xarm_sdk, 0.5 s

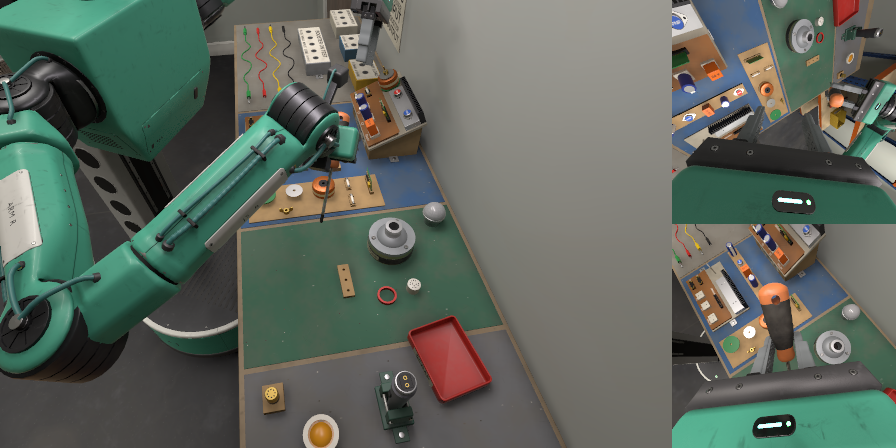R 541 -79 1035, 0 61 -79, 100 5 3, 28. L 534 138 1110, -1 -54 -84, 0 -84 54, 56. Base. Camera 709 -579 1497, -19 59 -78, 95 32 0
right.set_servo_cartesian([541.2, -78.9, 1034.9, 177.5, -37.7, 94.5])
right.set_gripper_position(220)
left.set_servo_cartesian([534.5, 138.4, 1109.9, 147.6, 0.3, -0.2])
left.set_gripper_position(432)
base.move(0.0, 0.0, 0.0)

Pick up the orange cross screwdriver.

right.set_servo_cartesian([561.9, -55.7, 1025.1, 180.3, -44.3, 89.3])
right.set_gripper_position(2)
left.set_servo_cartesian([561.1, 22.5, 1102.0, 139.2, 0.0, -0.3])
base.move(-0.1, 0.0, 0.0)
